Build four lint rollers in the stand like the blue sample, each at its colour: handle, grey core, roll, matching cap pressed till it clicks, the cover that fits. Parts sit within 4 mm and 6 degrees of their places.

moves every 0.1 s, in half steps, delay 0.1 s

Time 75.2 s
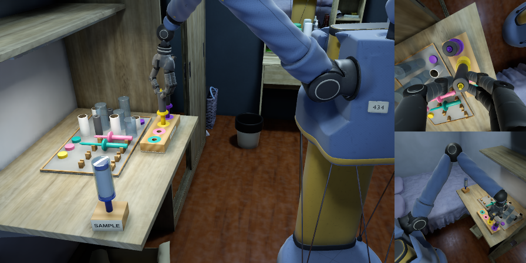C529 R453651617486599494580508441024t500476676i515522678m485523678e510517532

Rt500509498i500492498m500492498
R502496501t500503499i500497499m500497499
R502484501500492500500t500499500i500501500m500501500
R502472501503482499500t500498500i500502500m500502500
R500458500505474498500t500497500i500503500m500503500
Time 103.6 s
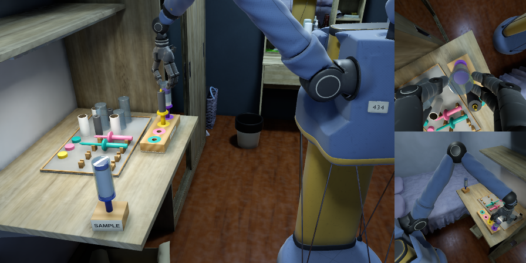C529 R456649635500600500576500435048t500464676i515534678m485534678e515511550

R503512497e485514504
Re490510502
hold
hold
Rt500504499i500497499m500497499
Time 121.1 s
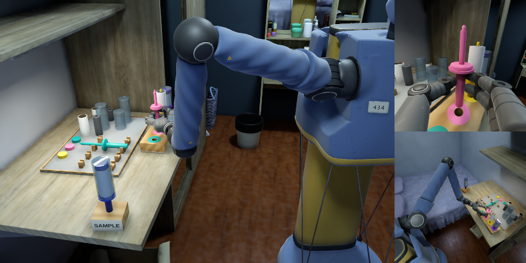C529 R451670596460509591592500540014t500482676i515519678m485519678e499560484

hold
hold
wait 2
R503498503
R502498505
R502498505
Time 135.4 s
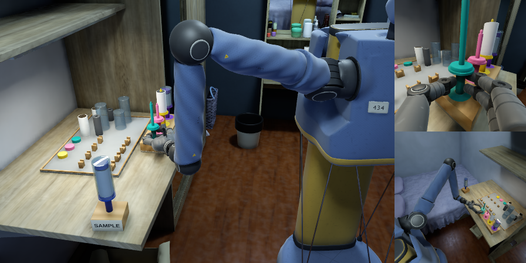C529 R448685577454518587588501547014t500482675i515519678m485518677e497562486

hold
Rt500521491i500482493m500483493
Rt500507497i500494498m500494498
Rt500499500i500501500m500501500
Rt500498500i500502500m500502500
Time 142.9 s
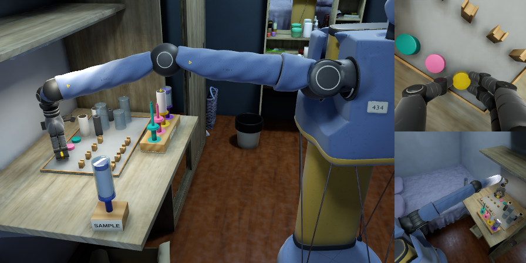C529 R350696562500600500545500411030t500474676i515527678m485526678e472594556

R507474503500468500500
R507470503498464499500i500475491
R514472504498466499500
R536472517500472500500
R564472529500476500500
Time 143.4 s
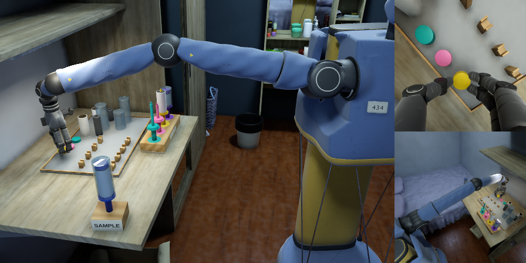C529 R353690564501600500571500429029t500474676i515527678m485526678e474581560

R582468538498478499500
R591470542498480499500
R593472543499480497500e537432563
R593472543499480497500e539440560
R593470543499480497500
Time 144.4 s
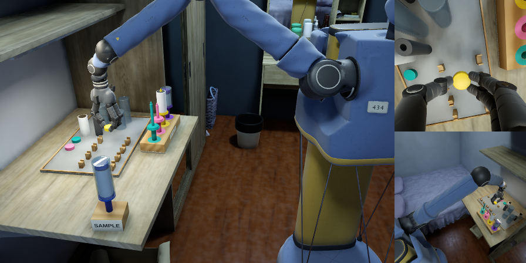C529 R400674584500600500593500462029t500474676i515527678m485526678e502535592

R587450536500476496500
R586446533499480497500
R566454524501486498500
R540470514501490498500
R522482506
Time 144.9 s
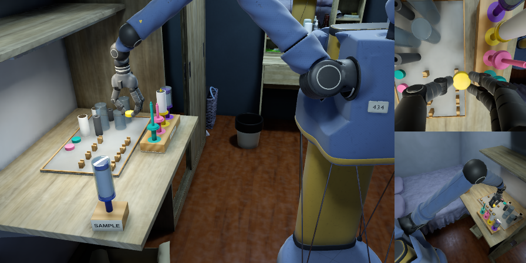C529 R421662593501600500598499480029t500474676i515527678m485526678e521517598

R518484504499496497500
R520484505501496498500e501482465
R523480508500496500500e497466420
R523478506500496500500e495466405
R526478505500496500500e497478417
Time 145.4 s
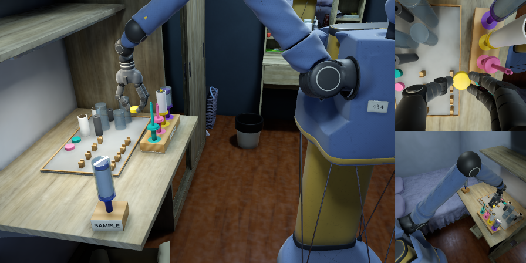C529 R426658595502600500599498484029t500474676i515527678m485526678e525508584

R526478510500494500500e496482412
R532472512498492499500e494484403
R534468511498492499500e493488404
R537466510498492499500e495494416
R541464512498492499500e495498421
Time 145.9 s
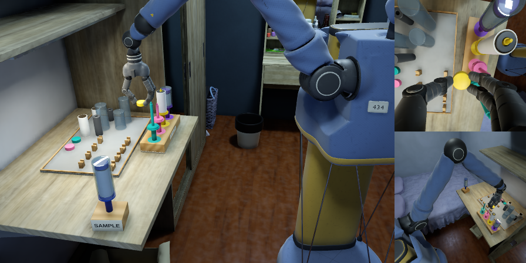C529 R433652597502600501600498490029t500474676i515527678m485526678e527502564

R546454515498488499500e495502412
R553444518498486499500e495506405
R559444525498484499500e492512413
R564454538498484499500e481522427
R552474544498488499500e466532449
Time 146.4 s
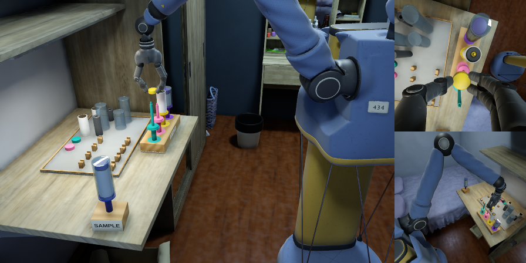C529 R449638603502600501600498505029t500474676i515527678m485526678e527502533

R533496539e456538475
R517508530e463532494
R509506519
R508500510
hold
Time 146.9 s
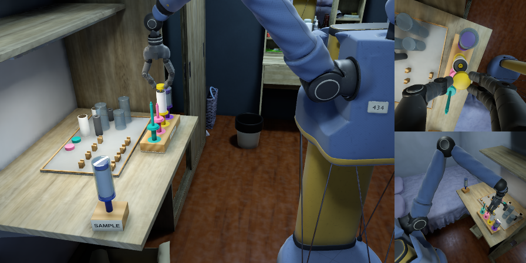C529 R454639610502600500600498507029t500474676i515527678m485526678e522507529

hold
hold
hold
hold
hold
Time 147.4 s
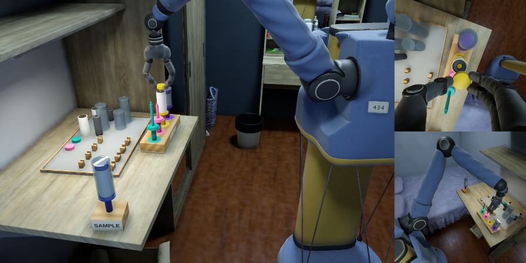C529 R454639610502600500600498507029t500474676i515527678m485526678e522507530

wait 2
R499502517
R494506532
R494508532501500503500
R496508522
R500506509
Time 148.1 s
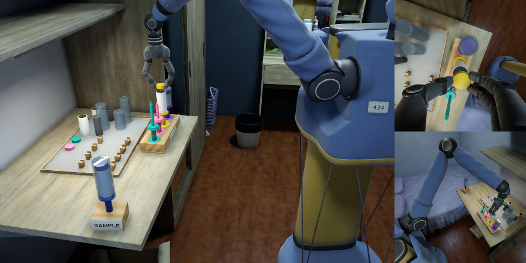C529 R453641616502600500600498507029t500474676i515527678m485526678e519509534

R502508501
R503510499t500528488m500476491
R502510501
R502506501
hold
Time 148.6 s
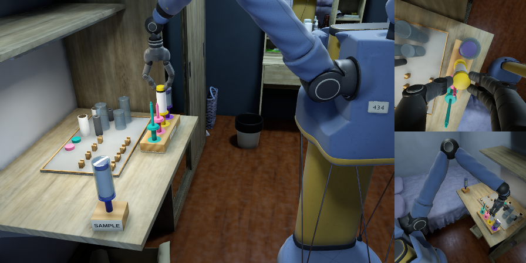C529 R452644616501600500600499507029t500474676i515526678m485526678e518510534

hold
hold
hold
R503510499
R502520501
R502516501
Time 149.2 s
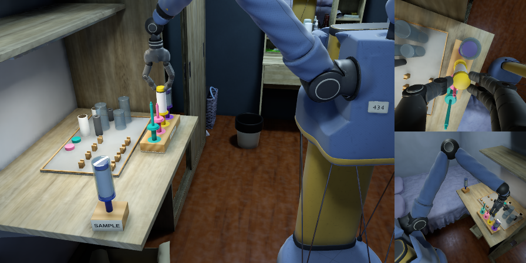C529 R452645616501600501600499507029t500474676i515526678m485526677e517510534

hold
R503504499t500529487i500476492m500478492
R503498499
R502496501
hold
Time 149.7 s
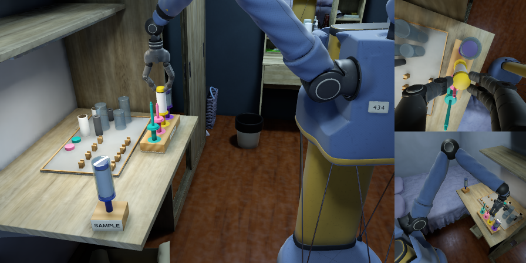C529 R452645616501600501600499507029t500474676i515526678m485526677e517510534

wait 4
Rt500515495i500487497m500488497
Rt500499500i500499500m500499500
Rt500498500i500501500m500501500
R502494501t500498500i500503500m500502500
R500476500t500498500i500504500m500504500
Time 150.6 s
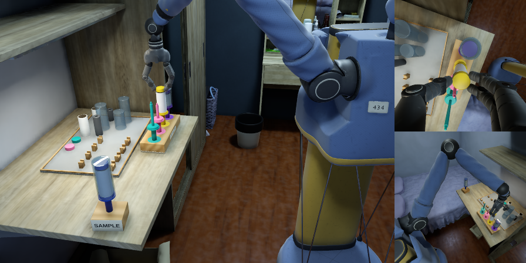C529 R452644616501600501600499507034t500471676i515528678m485527678e518510534

R495454502500502500500t500492500i500508500m500508500
R480446504499508502500t500484500i500514500m500515500e510488522
R467454509498516504500t500486500e503490537
R456474510497524505500e499494550
R450490512497532507500e496500557
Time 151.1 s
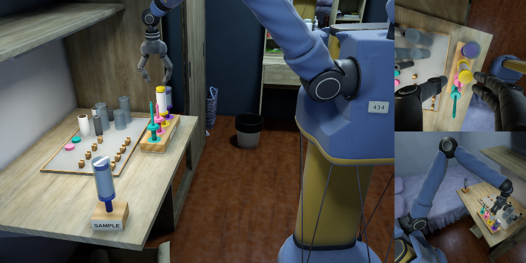C529 R447634618500600500600500498062t500457676i515542678m485541678e522505541

R443502513496536509500e488508559
R439506514496536509500
R437510513498534510500
R438512511498534510500
R437516508498534510500
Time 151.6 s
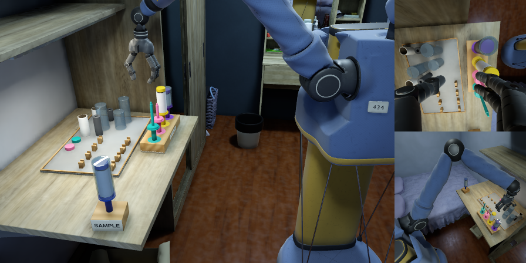C529 R429636621493600497594506465065t500455676i515543678m485543678e520507555

R437520508498534510500
R441522508496536509500
R443522509494536508500e473530545
R446522508493534510500
R447524504493534510500
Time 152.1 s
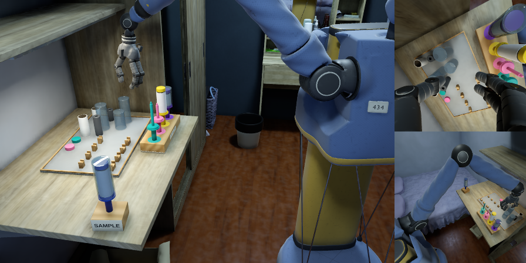C529 R412642624485599496576509436065t500455676i515543678m485543678e515512568

R450526503491534509500
R450528503491534509500
R449528505491534509500
R449528505492534507500
R448530503492534507500
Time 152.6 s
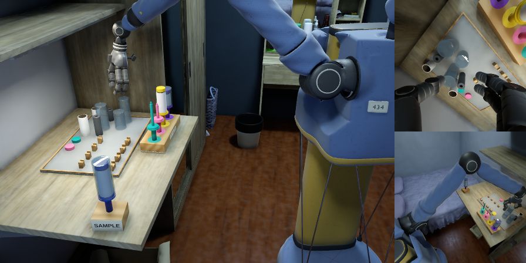C529 R397650626476597494551507414066t500455676i515543678m485543678e511519581

R449532501491532509500e468548531
R451534502491532509500
R454530503492532507500
R466522502495524506500
R478514499496516505500
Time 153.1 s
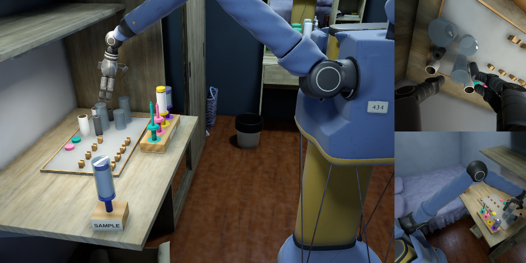C529 R383659627469595494524501403066t500455676i515543678m485543678e507527588

R490506498498510504500
R496500498
R499498497
hold
hold
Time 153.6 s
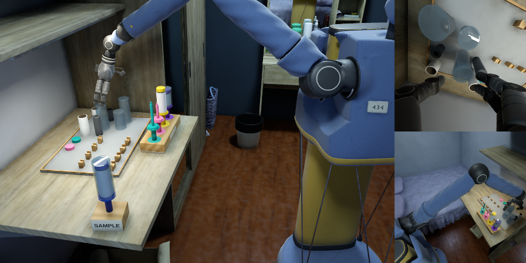C529 R379661627467594494516500401066t500455676i515543678m485543678e505530590

hold
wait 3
R504494495
hold
hold
hold
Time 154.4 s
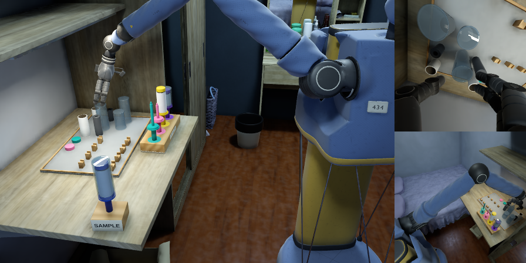C529 R380661627467594494516500401066t500455676i515543678m485543678e506530590

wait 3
R503520495t500505500i500495500m500495500
R503542493
R503544495499502502500t500505500i500495500m500495500
R503532497t500505500i500495500m500495500
R505514498500500500500t500505500i500495500m500495500
